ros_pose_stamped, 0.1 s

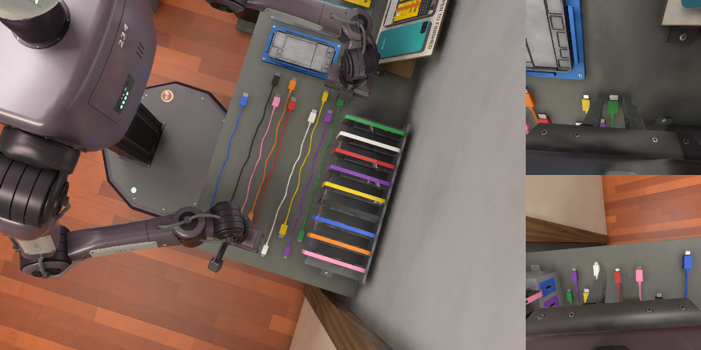R 393 -223 60, 23 -20 -95, -97 -1 -23, 21. L 512 220 14, 0 -14 -99, 100 -1 0, 29. Base. Camera 428 -171 1334, -4 10 -99, 95 31 0
right_pose: {position: {x: 0.3929, y: -0.2227, z: 0.0599}, orientation: {x: -0.695, y: 0.702, z: -0.153, w: 0.009}}
right_gripper: {position: 0.0209}
left_pose: {position: {x: 0.5119, y: 0.2205, z: 0.0142}, orientation: {x: 0.707, y: 0.704, z: -0.048, w: 0.049}}
left_gripper: {position: 0.0289}
base: {forward: 0.0000, left: 0.0000, turn_left: 0.000}

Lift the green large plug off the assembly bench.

right_pose: {position: {x: 0.3935, y: -0.2228, z: 0.0597}, orientation: {x: -0.695, y: 0.702, z: -0.153, w: 0.009}}
left_pose: {position: {x: 0.5122, y: 0.2204, z: 0.0140}, orientation: {x: 0.707, y: 0.704, z: -0.048, w: 0.050}}
left_gripper: {position: 0.0000}
base: {forward: 0.0000, left: 0.0002, turn_left: 0.000}
